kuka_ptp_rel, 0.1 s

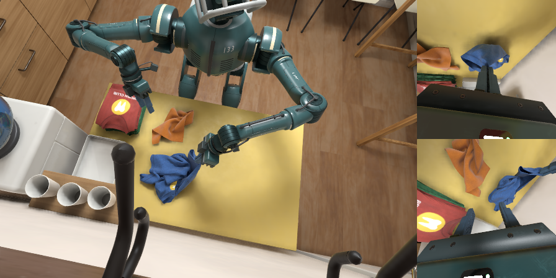R joints 91 71 -63 133 -82 84 -84, 378 -204 974, 37 31 -87, 44 77 46, 55. L joints 107 32 -100 94 103 -60 -25, 527 37 924, 24 -41 -88, 97 12 21, 2. Torso joints 261. Base. Camera 741 70 1796, -33 -1 -94, -21 98 6

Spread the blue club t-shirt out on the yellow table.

R: PTP_REL {A1 -0.61, A2 0.54, A3 0.42, A4 -0.07, A5 0.65, A6 -1.75, A7 -1.16}
L: PTP_REL {A1 1.70, A2 1.30, A3 0.87, A4 1.11, A5 -0.50, A6 -1.19, A7 0.72}
L: GRIP(1.8)
